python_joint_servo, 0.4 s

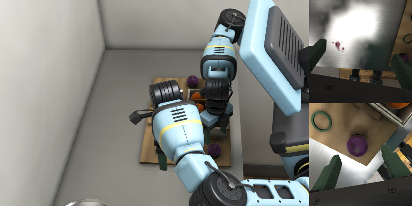R joints 133 24 -97 121 -75 83 -48, 361 -54 1009, -1 -1 -100, -60 -80 1, 68. L joints 149 37 -100 98 -61 97 -119, 467 175 1158, 0 0 -100, 0 -100 0, 110. Torso joints 424. Base. Camera 249 972 2074, 22 -71 -66, -97 -24 -6
right.servo_j([2.320, 0.414, -1.693, 2.109, -1.309, 1.443, -0.839])
right.gripper.move(0.068)
left.servo_j([2.602, 0.637, -1.740, 1.709, -1.071, 1.698, -2.078])
left.gripper.move(0.110)
torso.move(0.424)
base.move(0.000, 0.000, 0.000)

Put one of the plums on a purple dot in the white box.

right.servo_j([2.314, 0.392, -1.690, 2.097, -1.313, 1.438, -0.829])
left.servo_j([2.602, 0.638, -1.740, 1.710, -1.071, 1.697, -2.078])
